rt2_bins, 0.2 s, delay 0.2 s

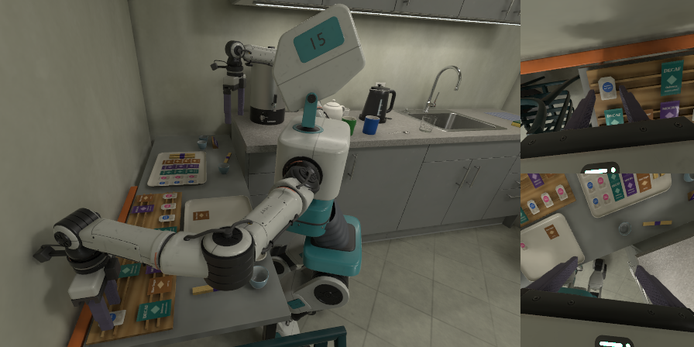R 404 -175 331, 0 0 -100, 0 -100 0, 128. L 414 568 47, 0 0 -100, 51 -86 0, 53. Base. Camera -18 832 650, 25 -84 -48, -95 -31 5

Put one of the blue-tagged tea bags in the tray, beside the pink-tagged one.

0 128 128 128 128 128 128 0 129 127 120 128 128 128 149 128 128 128
